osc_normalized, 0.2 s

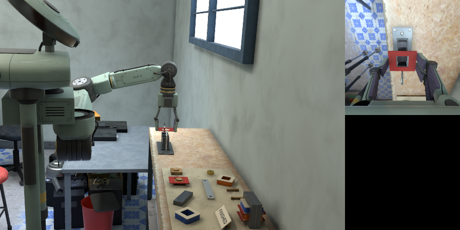R 613 289 99, 0 0 -100, 98 -18 0, 65. Base. Camera 201 -1258 531, 27 94 -23, 96 -26 5

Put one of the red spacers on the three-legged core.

[0.001, 0.008, -0.070, 0.000, 0.000, 0.000, -0.04, 0.000, 0.000, 0.000]
